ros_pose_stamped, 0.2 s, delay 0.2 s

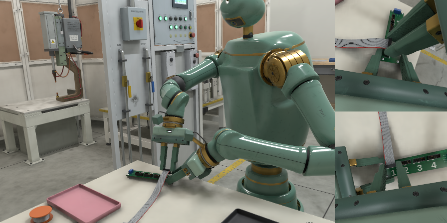R 482 238 46, 24 36 -90, 83 -56 0, 22. L 469 245 16, 67 -46 -59, -57 -82 0, 39. Camera 654 1051 415, -21 -95 -23, -97 23 -4
right_pose: {position: {x: 0.4823, y: 0.2380, z: 0.0460}, orientation: {x: -0.861, y: -0.456, z: -0.197, w: 0.105}}
right_gripper: {position: 0.0218}
left_pose: {position: {x: 0.4687, y: 0.2450, z: 0.0156}, orientation: {x: 0.849, y: -0.268, z: 0.435, w: 0.135}}
left_gripper: {position: 0.0389}

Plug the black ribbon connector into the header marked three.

right_pose: {position: {x: 0.4851, y: 0.2365, z: 0.0475}, orientation: {x: -0.862, y: -0.456, z: -0.196, w: 0.105}}
right_gripper: {position: 0.0000}
left_pose: {position: {x: 0.4672, y: 0.2452, z: 0.0089}, orientation: {x: 0.854, y: -0.266, z: 0.425, w: 0.138}}
left_gripper: {position: 0.0289}
